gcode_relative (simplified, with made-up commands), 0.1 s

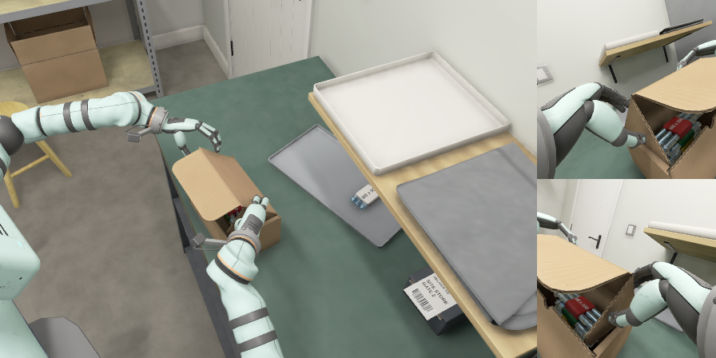R 594 -34 989, 32 57 -75, 89 10 45, 48, tips 11 10 104, 18 71 105, 4 71 106. L 630 159 996, 9 -65 -76, -79 41 -45, 49, tips 12 -9 105, 18 -70 106, 4 -71 106. Base. Camera 197 -520 1856, 44 47 -77, 74 -68 1

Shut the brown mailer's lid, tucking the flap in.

T1 G91 G1 X0.0 Y0.0 Z0.0 A0.0 B0.0 C0.0 S47.6
T2 G91 G1 X-2.3 Y6.6 Z16.3 A1.9 B-0.7 C1.2 S54.2
T2 M100 (thumb) -0.2 2.9 0.0
T2 M100 (index) -0.1 -2.5 0.0
T2 M100 (middle) 0.0 -2.9 0.0
